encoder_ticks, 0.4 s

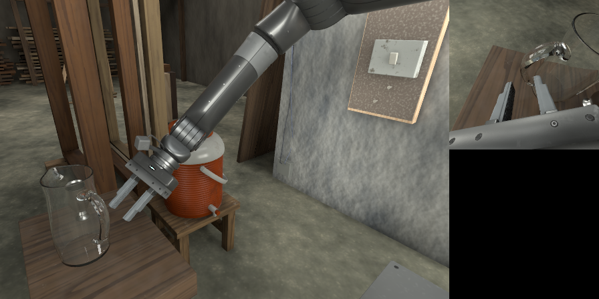R joints 6 91 38 74 35 27 23, 626 378 532, -4 81 -59, 88 32 37, 35. Camera 125 509 884, 70 -59 -40, -63 -77 2
2114,3087,2484,2887,2442,2357,2314,35

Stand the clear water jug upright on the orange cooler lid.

2036,3152,2487,2782,2449,2358,2329,35
